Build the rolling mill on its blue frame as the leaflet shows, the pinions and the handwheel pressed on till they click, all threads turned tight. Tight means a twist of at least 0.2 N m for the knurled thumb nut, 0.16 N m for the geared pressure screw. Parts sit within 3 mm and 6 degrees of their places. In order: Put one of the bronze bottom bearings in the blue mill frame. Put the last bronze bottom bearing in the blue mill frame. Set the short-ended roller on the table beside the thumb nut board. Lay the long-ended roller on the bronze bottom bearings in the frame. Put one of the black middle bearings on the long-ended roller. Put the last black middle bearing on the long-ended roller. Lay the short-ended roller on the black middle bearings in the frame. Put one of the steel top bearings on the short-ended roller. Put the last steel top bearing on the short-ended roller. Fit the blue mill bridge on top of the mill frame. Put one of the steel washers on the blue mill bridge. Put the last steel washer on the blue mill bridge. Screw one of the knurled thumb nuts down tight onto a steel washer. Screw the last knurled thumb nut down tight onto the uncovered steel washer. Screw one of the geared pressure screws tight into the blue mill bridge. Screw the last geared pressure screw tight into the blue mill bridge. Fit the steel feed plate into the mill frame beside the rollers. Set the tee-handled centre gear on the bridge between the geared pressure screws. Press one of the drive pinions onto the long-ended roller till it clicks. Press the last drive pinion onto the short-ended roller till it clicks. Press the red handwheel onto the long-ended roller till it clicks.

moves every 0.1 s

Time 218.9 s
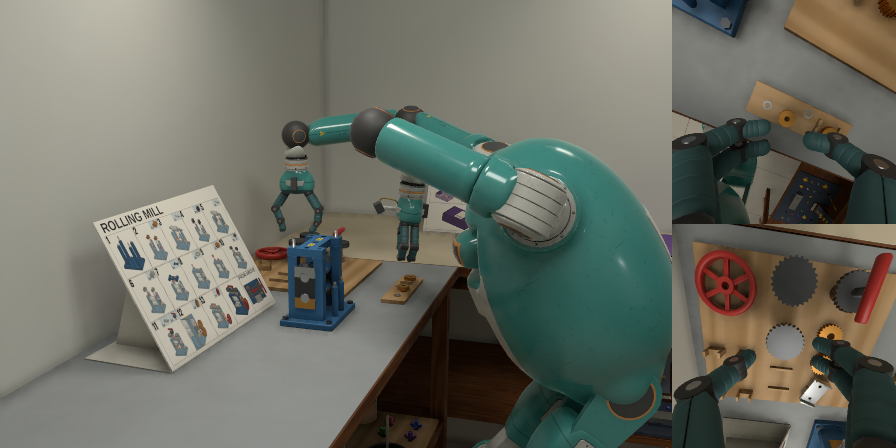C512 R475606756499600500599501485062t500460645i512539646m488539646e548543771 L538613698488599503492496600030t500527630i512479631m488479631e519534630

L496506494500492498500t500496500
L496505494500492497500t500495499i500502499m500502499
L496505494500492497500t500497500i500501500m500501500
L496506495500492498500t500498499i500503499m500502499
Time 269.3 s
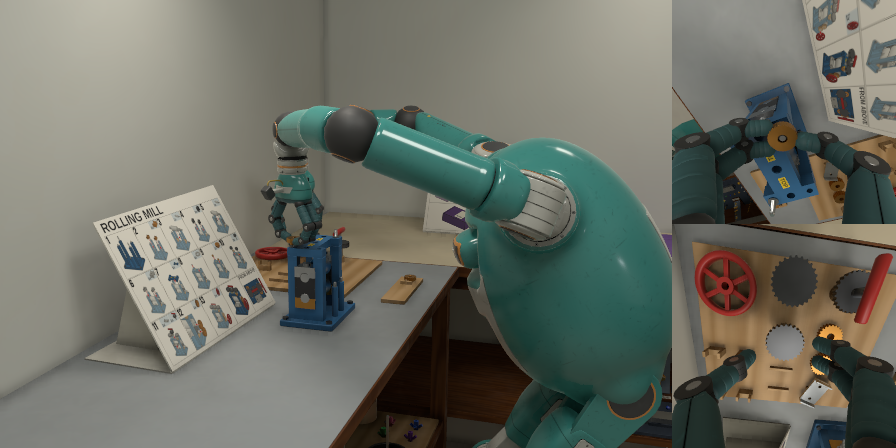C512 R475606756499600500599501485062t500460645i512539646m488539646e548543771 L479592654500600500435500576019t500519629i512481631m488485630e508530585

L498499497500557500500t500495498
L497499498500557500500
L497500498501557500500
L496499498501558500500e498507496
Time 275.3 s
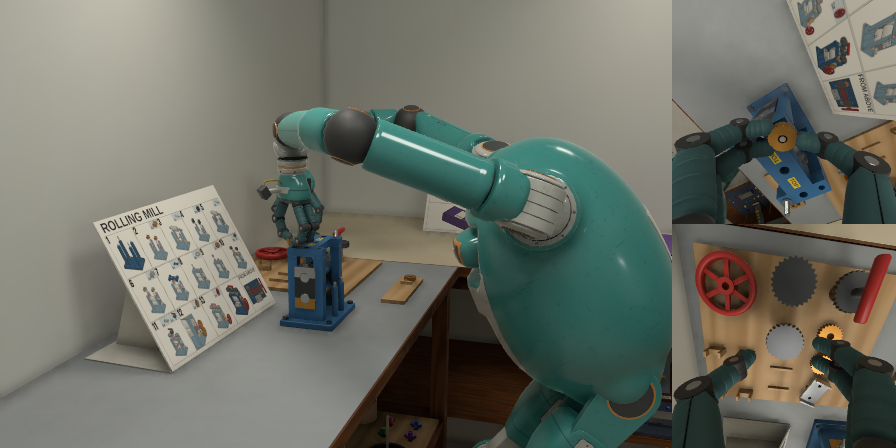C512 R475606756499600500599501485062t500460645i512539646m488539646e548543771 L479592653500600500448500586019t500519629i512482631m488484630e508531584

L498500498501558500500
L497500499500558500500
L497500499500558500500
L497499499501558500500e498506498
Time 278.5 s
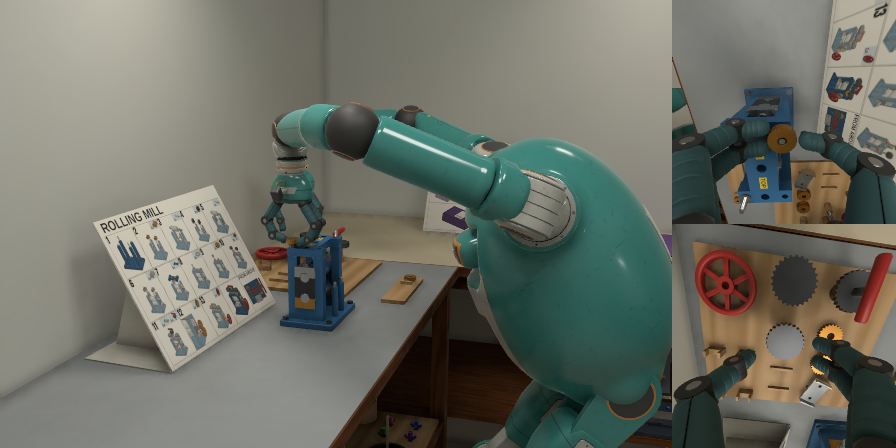C512 R475606756499600500599501485062t500460645i512539646m488539646e548543771 L478592653499600500405499530028t500523630i512478630m488479630e508528585

L500500500500442500500
L500501500500442500500
L500500500500442500500
L500500500500442500500e507486505
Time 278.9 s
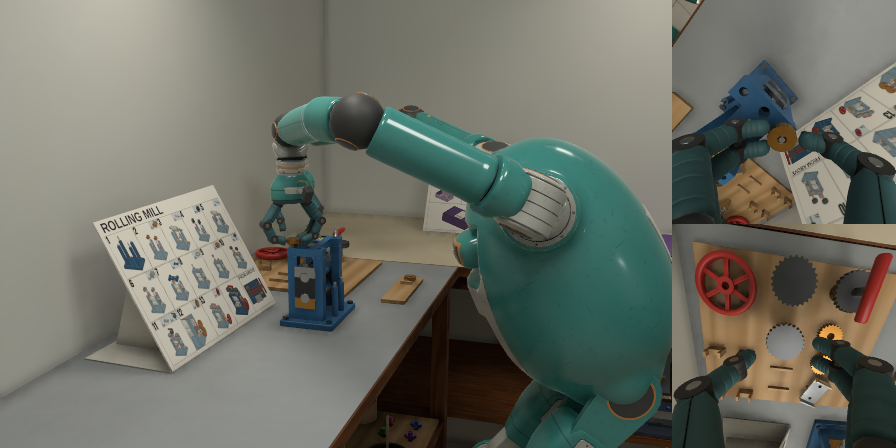C512 R475606756499600500599501485062t500460645i512539646m488539646e548543771 L478592653499600500416500446028t500523630i512478630m488479630e510524586

L500500500500441500500
L500499501500441500500
L500500500500442500500t500495500i500505500m500505500
L500500499500442500500
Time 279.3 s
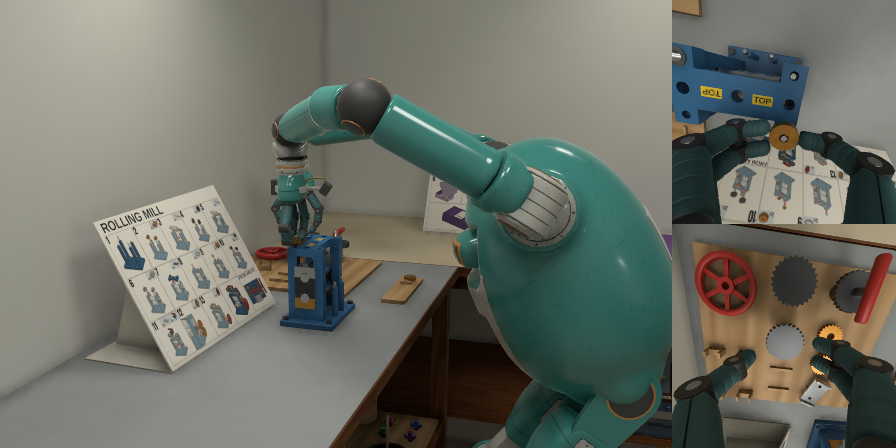C512 R475606756499600500599501485062t500460645i512539646m488539646e548543771 L478592653499600500479500402026t500522630i512479630m488479630e513519589

L500500500500455500500t500495500
L500500500500478500500t500498498i500501499m500501499
L500500501t500491494i500507496m500505497
Lt500485490i500512493m500510494
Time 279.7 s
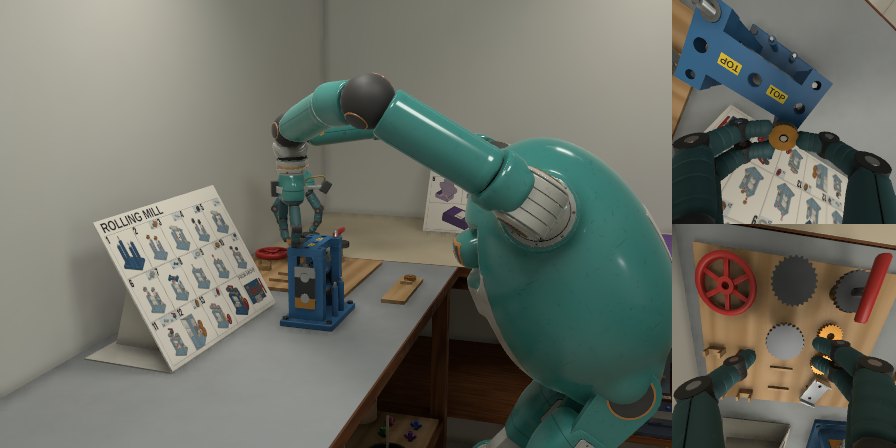C512 R475606756499600500599501485062t500460645i512539646m488539646e548543771 L478592653499600500520500402019t500519629i512482630m488484629e515516590

hold
L500499501500514500500t500486493i500512495m500510496
L500499501500537500500t500487494i500511496m500509497
L501499501500553500500t500488494i500510496m500508497
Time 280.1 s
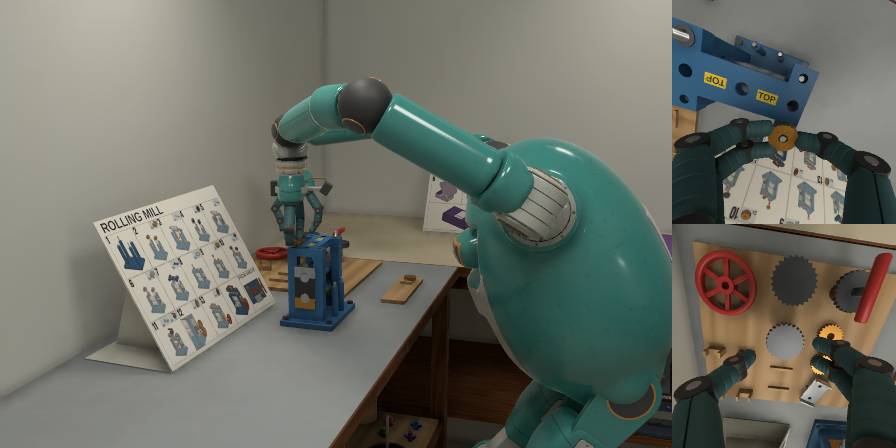C512 R475606756499600500599501485062t500460645i512539646m488539646e548543771 L478592653499600500484500401017t500518629i512482630m488486629e514518589

L500499501500559500500t500490495m500506497
L501500501500560500500t500491496i500508497m500505498e494511496
L501500500500560500500t500492496i500507497m500504498
L501499500500559500500t500493497
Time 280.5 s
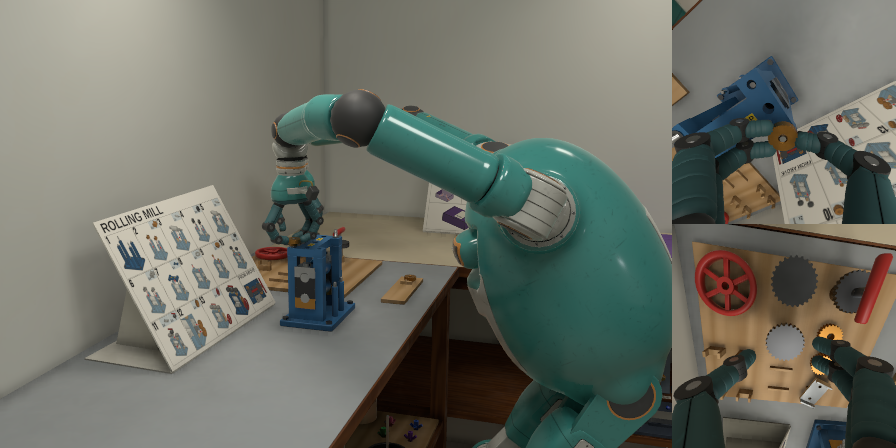C512 R475606756499600500599501485062t500460645i512539646m488539646e548544771 L478592653500600500413500451018t500518629i512482630m488485630e511523587

L500500500500558500500t500494497i500506498m500503499
L500500499500558500500e496508498
L500500499500559500500m500502499
L499500499500559500500t500495497m500503498
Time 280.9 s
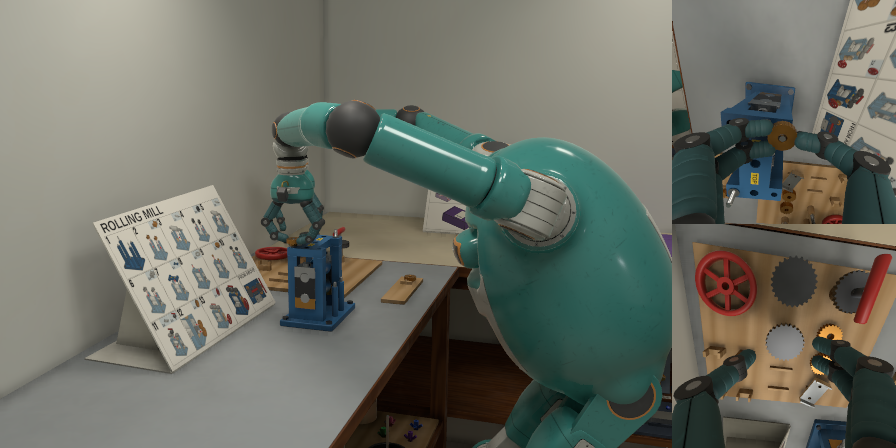C512 R475606756499600500599501485062t500460645i512539646m488539646e548543771 L478592654500600500407500537018t500518629i512482631m488484630e509528585

L499500498501558500500t500495498
L499500498501558500500i500506498
L498500498500558501500
L498500499500558501500e498506498
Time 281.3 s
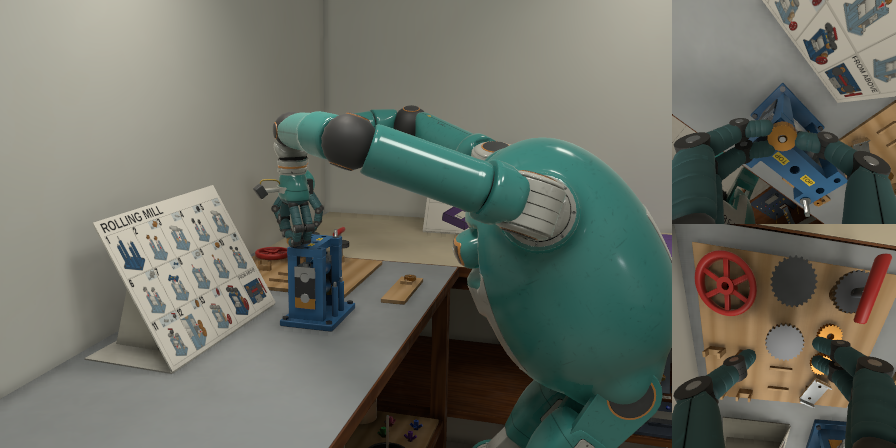C512 R475606756499600500599501485062t500460645i512539646m488539646e548543771 L479592653499600500469500595019t500519629i512482631m488484630e507533584

L497500499501559500500
L497500499501559500500
L497500499500558500500
L497500500500558500500
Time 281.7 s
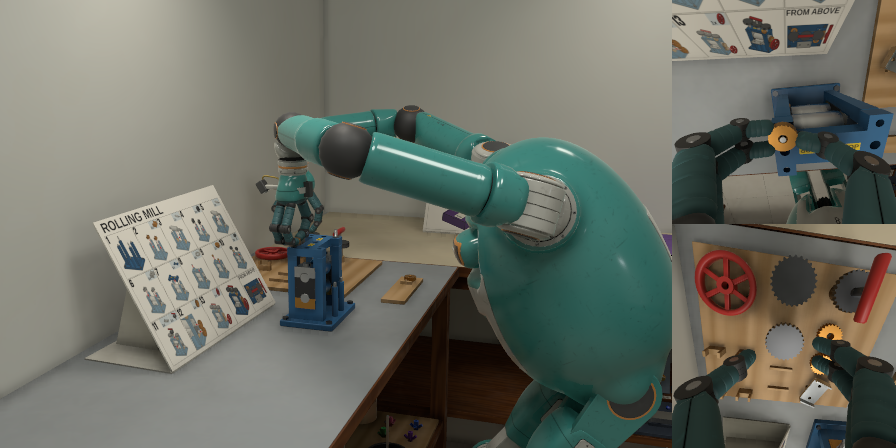C512 R475606756499600500599501485062t500460645i512539646m488539646e548543771 L479592653500600500554500584019t500519630i512482630m488484630e506536583

L497499500501558500500e498505501
L496499500501559500500
L497499501500559500500
L497499502500558500500
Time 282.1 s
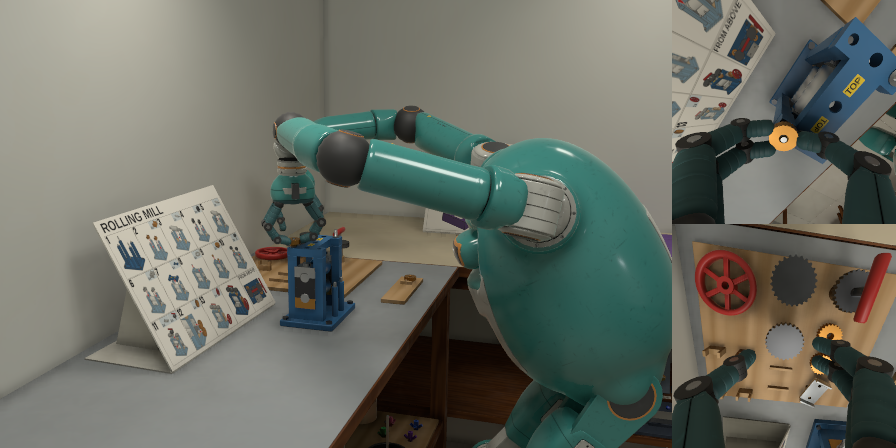C512 R475606756499600500599501485062t500460645i512539646m488539646e548544771 L478592653500600500599500511019t500520630i512483630m488485630e505539583

L497499502501558500500
L498499502501559500500t500497498i500502499m500501499e499504501
L498499502500559501500t500499500i500499500m500499500
L499499502500545501500t500501500i500498500m500498500
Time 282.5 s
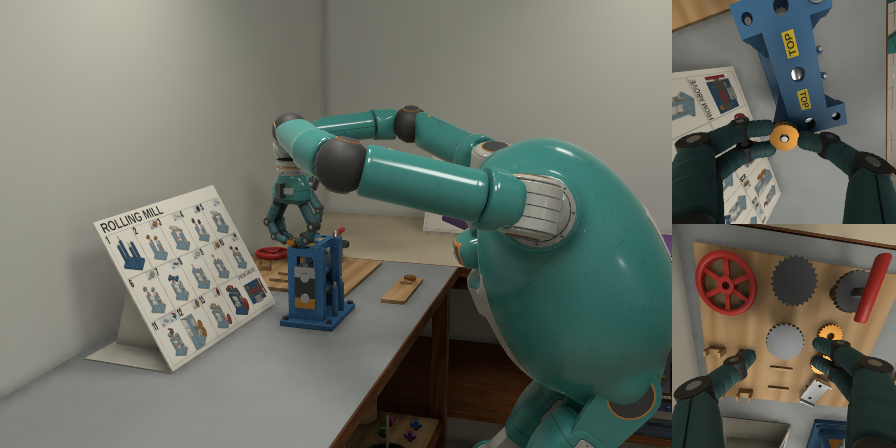C512 R475606756499600500599501485062t500460645i512539646m488539646e548543771 L478592653499600500573500431020t500521630i512482631m488485630e504542583

L499499502500522500500t500502500i500497500m500496500
L500499502500493500500t500503500i500496500m500495500
L500500501500464500500i500497500
L500500500500447500500t500502499m500498500
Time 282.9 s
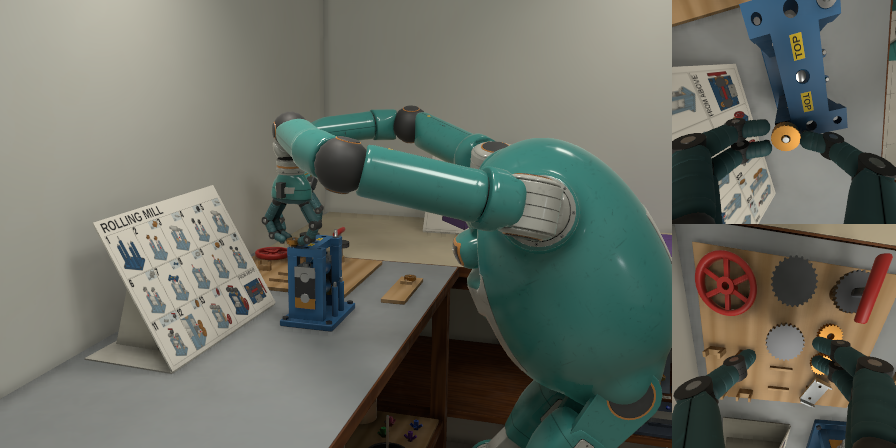C512 R475606756499600500599501485062t500460645i512539646m488539646e548543771 L478592653499600500587501451027t500524630i512478631m488481630e504542583

L500500500500442500500e502491500
L500500500500441500500
L500500500500441500500
L500500500500442500500t500499500m500499500
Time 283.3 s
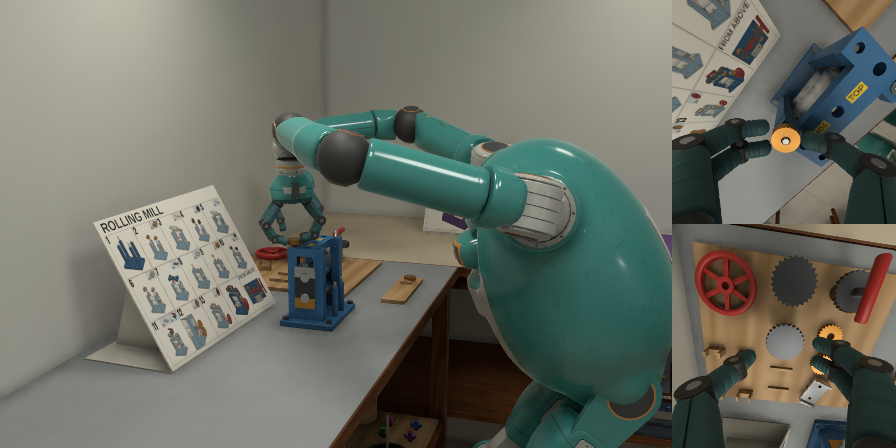C512 R475606756499600500599501485062t500460645i512539646m488539646e548544771 L478592653499600500593500537029t500525629i512478631m488480630e505539583

L500500500500442500500m500498500
L500500500500441500500t500498500e503490501
L500500500500442500500
L500499500500442500500
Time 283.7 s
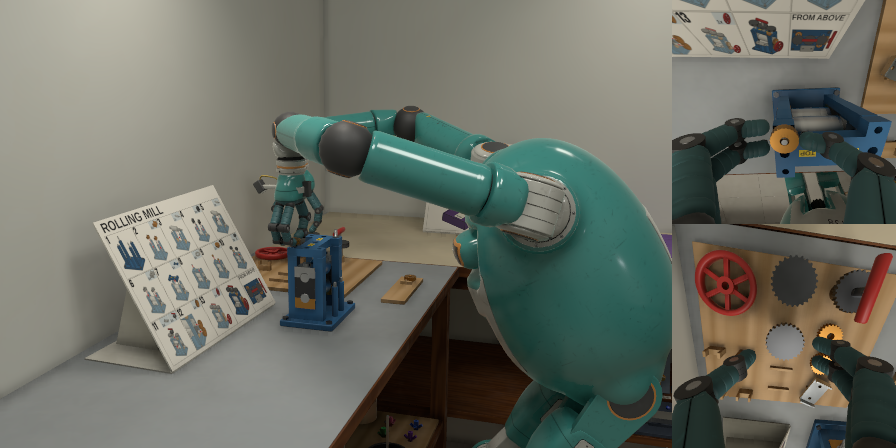C512 R475606756499600500599501485062t500460645i512539646m488539646e548544771 L478592653499600500530500595028t500523629i512478631m488479630e506536583

L500500500500441500500
L500500500500441500500
L500500500500442500500e503490503
L500500500500442500500
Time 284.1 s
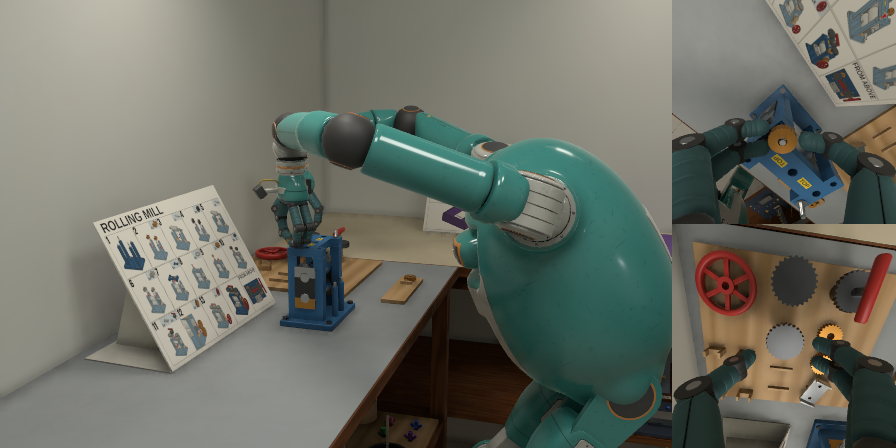C512 R475606756499600500599501485062t500460645i512539646m488539646e548543771 L478592653499600500445499584028t500523629i512478631m488478630e507532584

L500500500500442499500
L500501500500441499500
L500499500499442500500e505488504
L500500500499442500500
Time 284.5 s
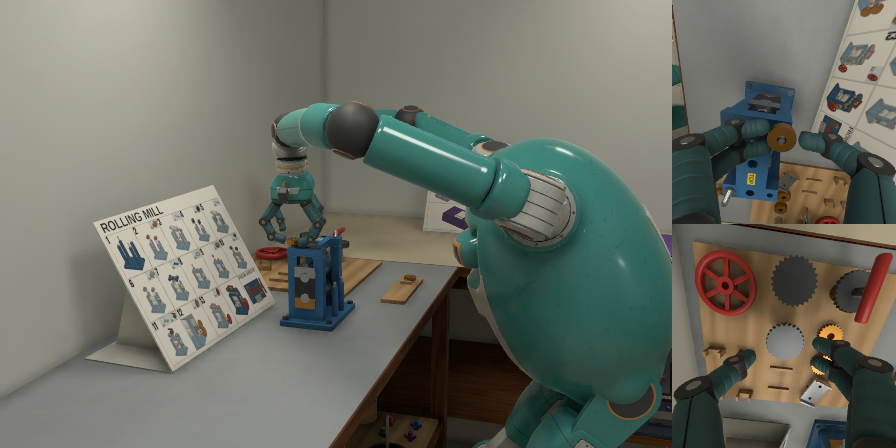C512 R475606756499600500599501485062t500460645i512539646m488539646e548543771 L478592653500600500401500510028t500523629i512478631m488478630e509528585

L500500500500442500500
L500500500500441500500
L500500500500441500500e506487506
L500500500500442500500
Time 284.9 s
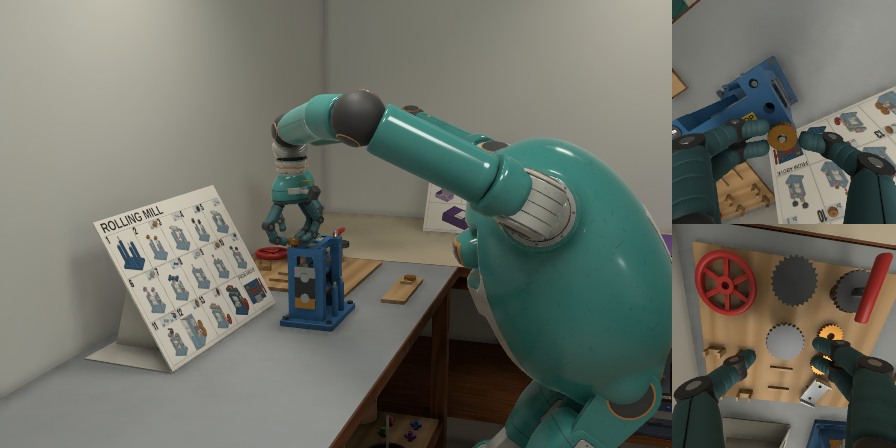C512 R475606756499600500599501485062t500460645i512539646m488539646e548543771 L478592653499600500429500429028t500523629i512478631m488478630e511523587

L500500500500442500500
L500500500500442500500t500495500i500505500m500504500
L500500500500442499500
L500500500500455499500i500505500m500504500
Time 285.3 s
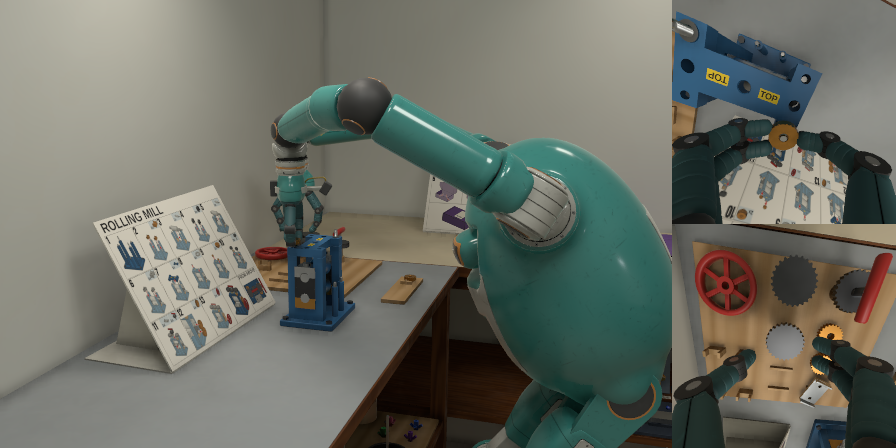C512 R475606756499600500599501485062t500460645i512539646m488539646e548543771 L478592653500600501507501400022t500520630i512481631m488481630e514518589

L501499501500478500500t500498499i500502499m500501500
Lt500491495i500507496m500506497
L500500501t500485490i500512493m500510494
Lt500485490m500511494
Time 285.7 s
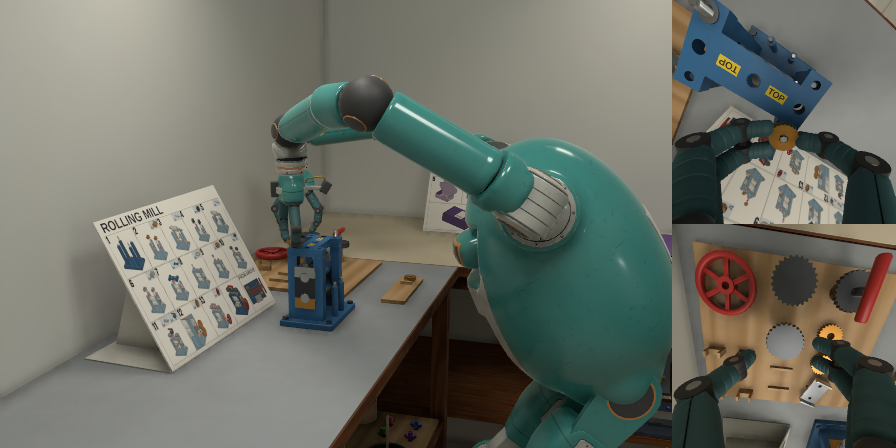C512 R475606756499600500599501485062t500460645i512539646m488539646e548543771 L478592653500600501518501402018t500519629i512483630m488484629e514517589

L500499501500513500500t500486492i500512495m500510496
L500499501500535500500t500487494i500510496m500509497
L500500501500550500500t500488494
L500500501500555500500t500489494i500509496m500508497e495509497
